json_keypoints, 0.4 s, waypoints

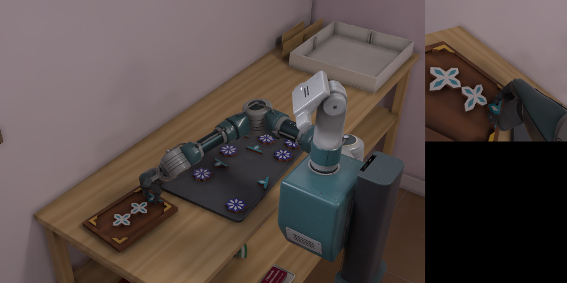R 604 69 869, 2 0 -100, 99 -10 2, 10, tips 16 29 124, 16 63 126, 7 45 62, -11 43 56, -22 41 51. Base. Camera -396 1088 2091, 48 -66 -58, -81 -59 0
{"arm": {"points": [601.8, 69.5, 989.1, 589.2, 70.6, 868.8, 619.5, 67.5, 869.4], "thumb": [15.9, 28.6, 124.3], "index": [16.0, 63.3, 125.7], "middle": [6.7, 44.8, 62.4], "ring": [-10.5, 43.2, 55.7], "little": [-21.9, 41.5, 50.9]}, "base": [0.0, 0.0, 0.000]}

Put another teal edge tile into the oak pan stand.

{"arm": {"points": [601.8, 69.5, 989.0, 584.9, 71.1, 868.6, 623.8, 67.1, 869.5], "thumb": [15.3, 23.0, 124.3], "index": [15.5, 70.5, 125.7], "middle": [6.7, 44.2, 69.2], "ring": [-10.5, 41.5, 61.0], "little": [-21.5, 40.0, 55.5]}}
